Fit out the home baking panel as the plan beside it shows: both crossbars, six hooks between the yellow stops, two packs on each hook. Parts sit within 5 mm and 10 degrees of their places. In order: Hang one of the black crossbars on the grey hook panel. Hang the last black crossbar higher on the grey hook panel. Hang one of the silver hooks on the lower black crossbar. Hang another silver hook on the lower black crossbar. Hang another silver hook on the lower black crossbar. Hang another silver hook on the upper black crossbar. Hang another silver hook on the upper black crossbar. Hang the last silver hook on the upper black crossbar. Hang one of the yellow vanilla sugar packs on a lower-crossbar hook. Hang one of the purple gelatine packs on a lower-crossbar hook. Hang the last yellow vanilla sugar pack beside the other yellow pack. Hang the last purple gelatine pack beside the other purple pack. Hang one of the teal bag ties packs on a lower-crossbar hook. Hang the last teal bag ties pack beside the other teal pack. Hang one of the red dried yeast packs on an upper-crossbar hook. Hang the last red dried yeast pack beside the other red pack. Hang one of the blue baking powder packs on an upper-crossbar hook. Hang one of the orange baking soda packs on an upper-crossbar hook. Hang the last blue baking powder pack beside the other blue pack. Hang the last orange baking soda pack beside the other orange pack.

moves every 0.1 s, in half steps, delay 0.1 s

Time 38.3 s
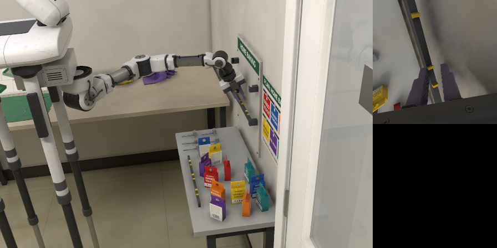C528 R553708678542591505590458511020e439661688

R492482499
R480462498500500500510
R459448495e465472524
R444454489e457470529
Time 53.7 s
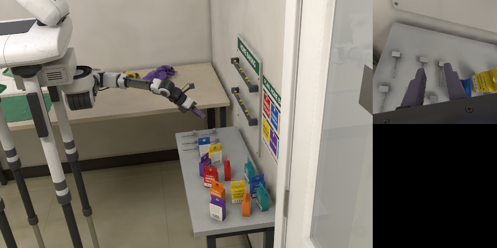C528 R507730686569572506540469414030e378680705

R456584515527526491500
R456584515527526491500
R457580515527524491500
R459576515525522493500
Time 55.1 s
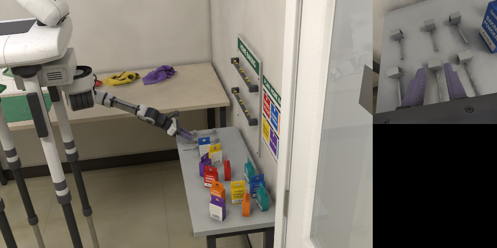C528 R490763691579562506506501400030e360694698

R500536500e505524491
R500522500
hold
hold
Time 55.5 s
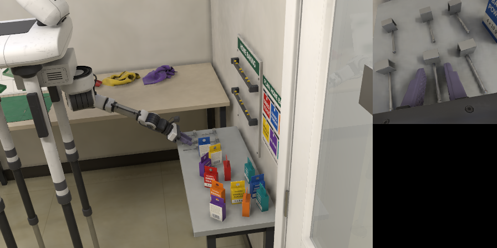C528 R490769691579562505506501400030e361698697

R500500500500500498470
hold
hold
hold
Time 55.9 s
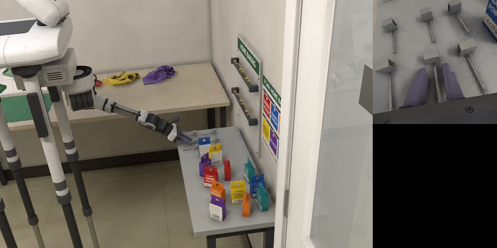C528 R490770692579561505506501400025e360699696

hold
hold
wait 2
R502480500
R504458500500500502500
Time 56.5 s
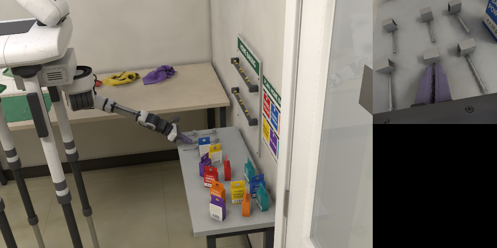C528 R490770692579561505506501400004e360699696

R519436504498500504500
R535424508499500506500
R550418512499498508500e561416535
R558418511499498510500e568412530
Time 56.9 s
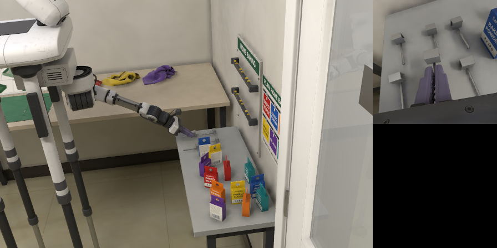C528 R493760692578562505506501400003e364688701

R560418513499498510500e575406523
R560418515499498510500e574400515
R560418515501498510500
R562416515501498508500
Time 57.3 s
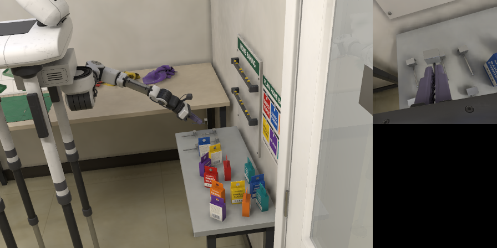C528 R506741695573568506508500400003e379668707

R562418515499498508500
R560418513499498510500e565420484
R560418513499496510500e560434481
R560418515499496510500
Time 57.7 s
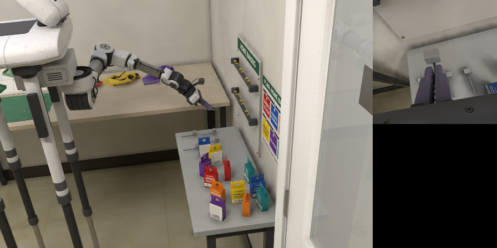C528 R519723697568573506509500400003e394649705

R562418515499498510500
R562422513501498508500
R568444512501498506500
R572468512500498504500e570506478
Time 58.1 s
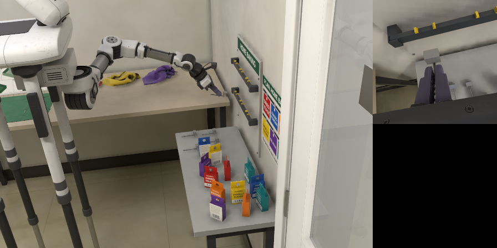C528 R531706700562578507510500401003e406641701

R563492509e562510479
R545504507e544512485
R523506503e523512493
hold
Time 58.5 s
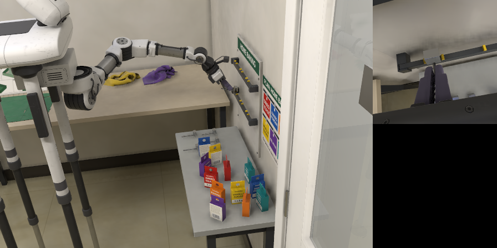C528 R544703702561579507511500401003e418643698

hold
hold
R500508502500498502500
R498516502
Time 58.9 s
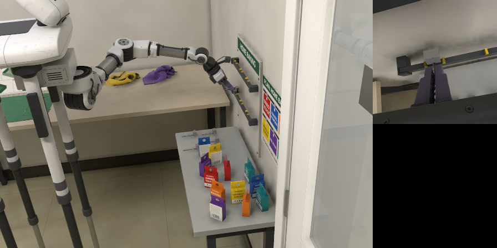C528 R545703702561579507511500401003e419644697

R498518500
R498512500
R496508500
R494506501
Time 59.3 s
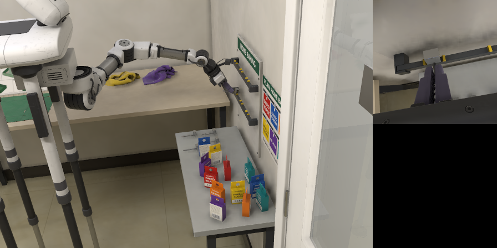C528 R545706702560579508512501401004e420645697

R496506500500500496500
R498506498499500492500
R498510500501500488500
R498516500503500488500
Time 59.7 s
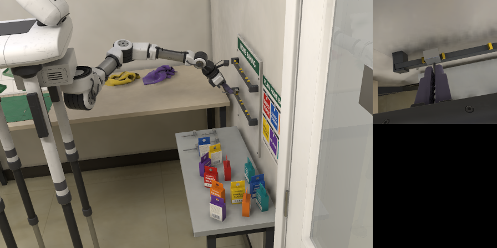C528 R544708702563577508512500401003e418646698

R498518500501500490500
R500516498499500492500
R500514500499500494500
R500512500502500496500e498498500
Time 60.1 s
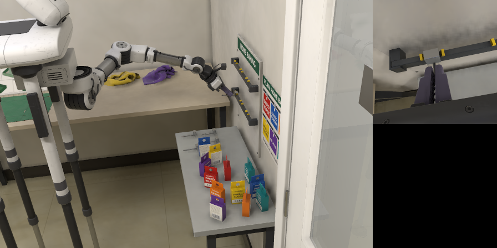C528 R544711702568573508512500401003e415648700

hold
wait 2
R500502500500500500516
hold
hold
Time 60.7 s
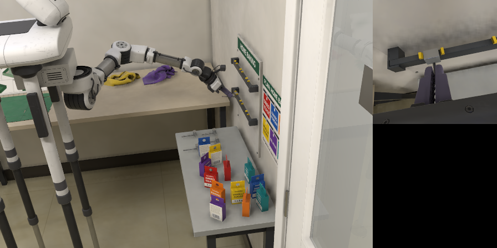C528 R544712702569571509512500401003e415648700

hold
hold
hold
hold
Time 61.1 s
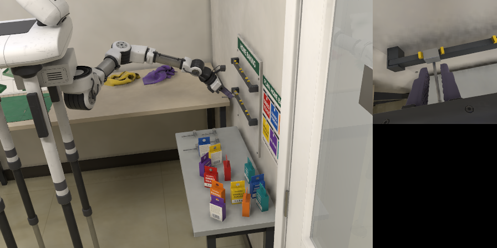C528 R544712702569571509512500401020e415648700

hold
R486484500
R470470498500500500510
R451472494
R440490489502500496500
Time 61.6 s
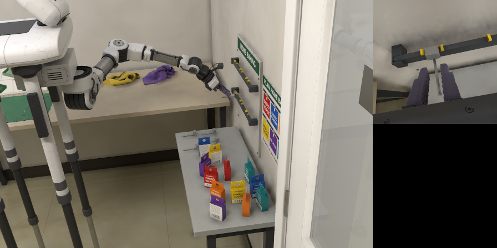C528 R540708702570571509512500401020e412646701

R440522483501500488500
R445550474502500482500
R454576471500500484500
R465590474501500488500
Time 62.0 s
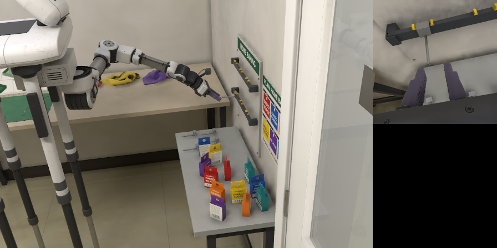C528 R528714698576565510513501401030e399647704

R474600483
R478604486
R478606488
R478606488
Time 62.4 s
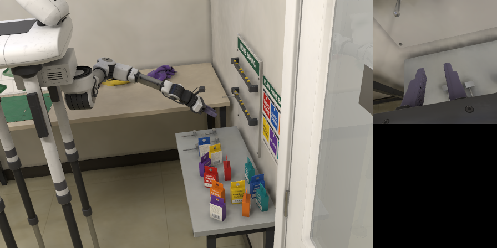C528 R522735694578562511513501401030e392668706

R480602488
R483594490500500498500
R485574492
R489550495e488550485
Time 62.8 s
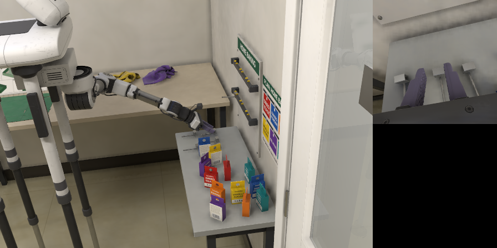C528 R518756692578561511513500401030e389686704

R494526497
hold
hold
hold
R502518500
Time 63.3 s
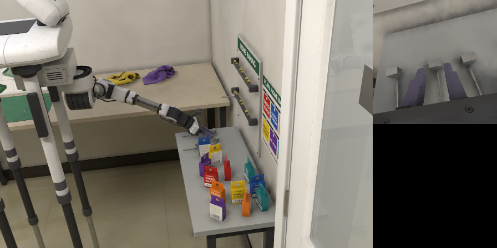C528 R517761692578561511513500401030e387693702

R502536502
R502544500
R502538500
R500524500
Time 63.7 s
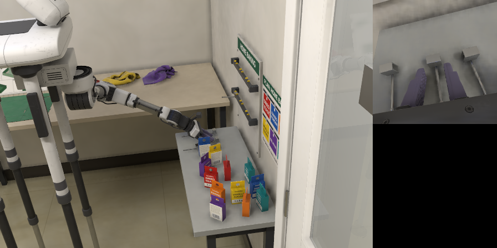C528 R518766692578561511513501401030e388697700

hold
hold
R500500500500498502470
hold
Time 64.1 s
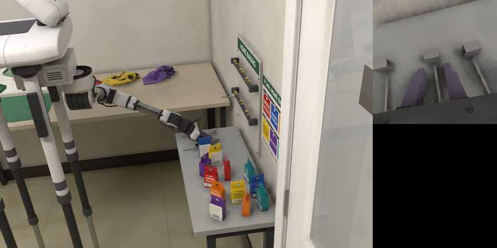C528 R518769692578561511513501401029e389699699

R500500500500500500500
hold
hold
hold
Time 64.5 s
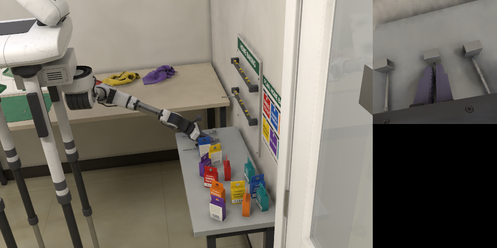C528 R518769692578561511514501401006e389699699

hold
hold
R500480500
R502456498
R511430493500500504500e513442521
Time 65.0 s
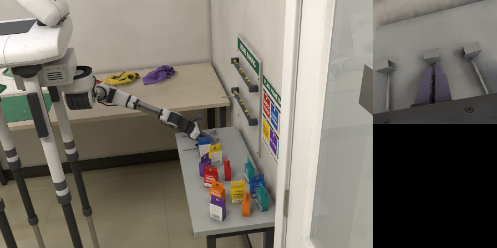C528 R518767692578561511514501401004e389698700

R520414484499500508500e531424523
R527406477499500510500
R531404474499500512500
R533404472499502512500
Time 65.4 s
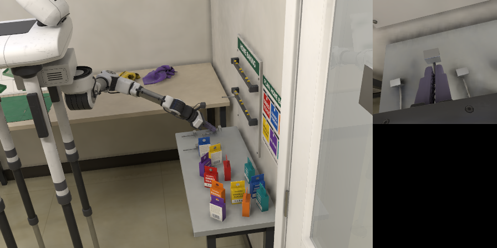C528 R522749688575566511514501401004e394683704

R533404472497502512500
R533404472497500512500
R533404472499500512500e543412487
R533404472499500512500e544424481
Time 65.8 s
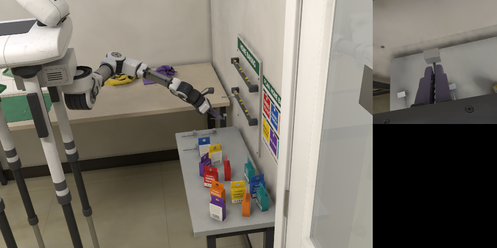C528 R529729682569572509513501401004e405661704

R533404474499500512500
R533406474499500510500
R535412476499500510500
R546436482499500508500
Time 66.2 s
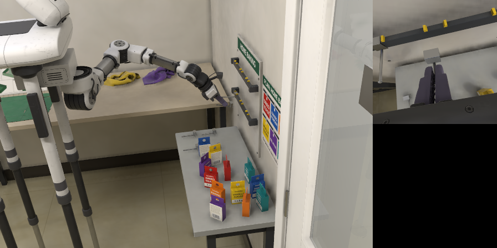C528 R536709676563578509513501401004e413646700

R555464491499500506500e553490474
R554490500e548506478
R545504503e536512484
R525506503e523506489
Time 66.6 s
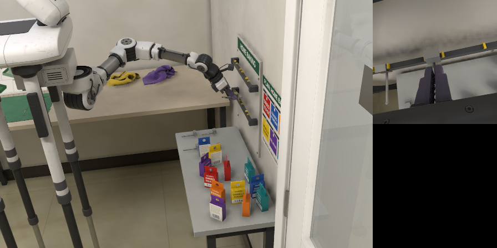C528 R546703675559580508512501401004e424643695

hold
hold
R500500500
hold
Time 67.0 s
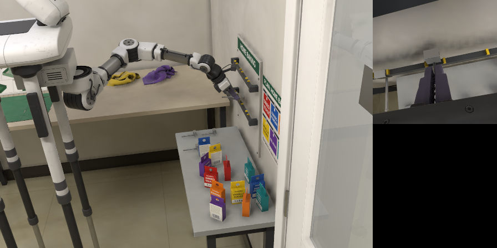C528 R548703675560580508513501401004e426644694

R500508500
R498514500498500500500
R496516500
R498512502
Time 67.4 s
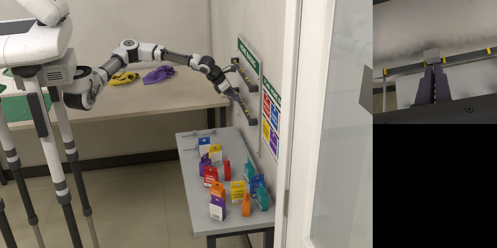C528 R548705675560580507512500401004e426645694

R496508500
R494504501
R494506501502500498500
R498508500501500494500
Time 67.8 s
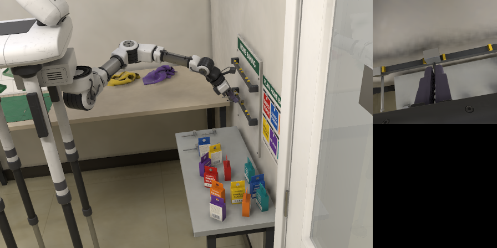C528 R547706675560580507513500401004e426646695

R498512500501500490500
R498516500501500488500
R500518498501500488500
R500516498501500492500
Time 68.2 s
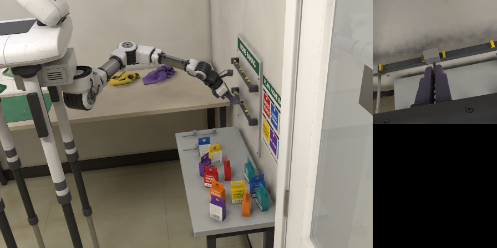C528 R547709675564576508513500401004e423647696

R500514498501500494500
R500512500
R500508500500500498500
R500502500
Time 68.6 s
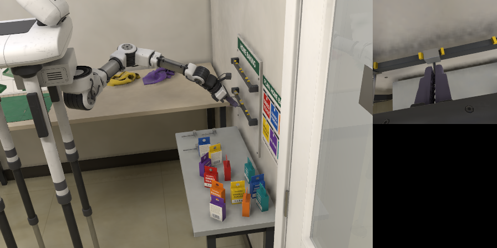C528 R547712675568573509513500401004e422650697

hold
hold
R500500500500500500516
hold
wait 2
